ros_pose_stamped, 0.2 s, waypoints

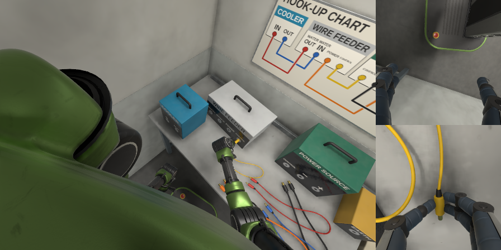R 487 26 888, 4 7 -100, -90 44 -1, 11, tips 0 -12 145, 12 16 146, -12 15 147. L 119 222 744, 1 -1 -100, -100 0 -1, 126, tips 0 75 145, 12 -74 147, -12 -74 147. Base. Head 32 61. Camera 88 36 1829, 41 26 -88, 53 -85 0
right_pose: {position: {x: 0.4869, y: 0.0264, z: 0.8875}, orientation: {x: -0.529, y: 0.847, z: 0.018, w: 0.036}}
right_gripper: {position: 0.0106}
right_thumb: {thumb_x: 0.0000, thumb_y: -0.0122, thumb_z: 0.1447}
right_index: {index_x: 0.0115, index_y: 0.0160, index_z: 0.1460}
right_middle: {middle_x: -0.0115, middle_y: 0.0150, middle_z: 0.1470}
left_pose: {position: {x: 0.1186, y: 0.2223, z: 0.7435}, orientation: {x: -0.706, y: 0.708, z: -0.006, w: 0.003}}
left_gripper: {position: 0.1261}
left_thumb: {thumb_x: 0.0000, thumb_y: 0.0752, thumb_z: 0.1454}
left_index: {index_x: 0.0115, index_y: -0.0741, index_z: 0.1465}
left_middle: {middle_x: -0.0115, middle_y: -0.0741, middle_z: 0.1465}
base: {forward: 0.0000, left: 0.0000, turn_left: 0.000}
head: {pan: 0.564, tilt: 1.065}

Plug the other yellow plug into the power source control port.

right_pose: {position: {x: 0.4860, y: 0.0255, z: 0.9384}, orientation: {x: -0.530, y: 0.847, z: 0.018, w: 0.036}}
right_gripper: {position: 0.0000}
right_thumb: {thumb_x: 0.0000, thumb_y: 0.0065, thumb_z: 0.1356}
right_index: {index_x: 0.0115, index_y: 0.0015, index_z: 0.1404}
right_middle: {middle_x: -0.0115, middle_y: -0.0023, middle_z: 0.1400}
left_pose: {position: {x: 0.1185, y: 0.2222, z: 0.7436}, orientation: {x: -0.706, y: 0.708, z: -0.006, w: 0.003}}
